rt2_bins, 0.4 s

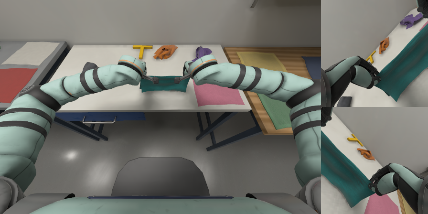R 545 -121 930, 22 0 -98, 98 0 22, 0, tips 14 36 102, 18 48 104, 3 48 104. L 545 80 928, 22 0 -98, -98 0 -22, 0, tips 14 -35 102, 18 -48 104, 4 -49 104. Base. Head 0 50. Camera 159 0 1306, 50 0 -87, 0 -100 0

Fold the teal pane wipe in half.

0 154 129 153 128 149 128 255 128 128 128 128 128 128 128 128 128 154 127 154 128 149 128 255 128 128 128 128 128 128 128 128 128 128 128 128 128 128
